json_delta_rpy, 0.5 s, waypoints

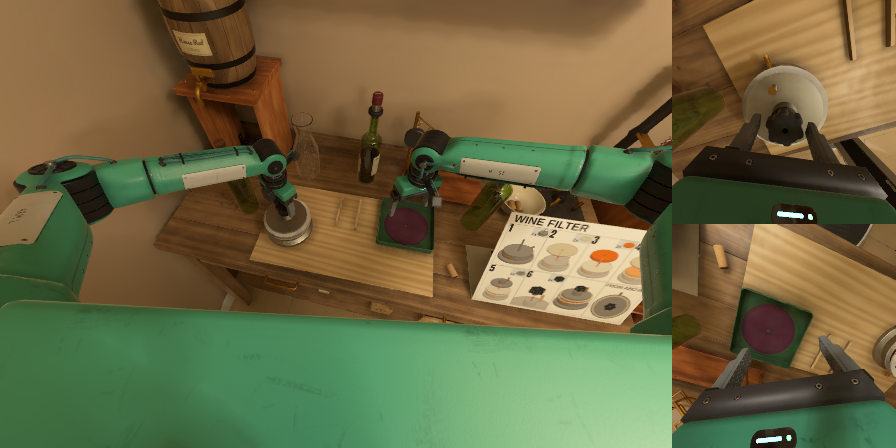R 570 -182 194, 0 0 -100, -36 93 0, 100. L 592 196 136, 0 0 -100, -63 -77 0, 66. Base. Head 3 58. Camera 126 4 800, 52 3 -85, 5 -100 0

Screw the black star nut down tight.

{"right": {"position": {"x": -0.1, "y": 0.0, "z": -0.3}, "rotation": {"roll": 0.1, "pitch": 0.0, "yaw": 0.0}}, "left": {"position": {"x": -0.7, "y": -0.1, "z": -0.5}, "rotation": {"roll": 0.1, "pitch": 0.1, "yaw": 64.8}}}
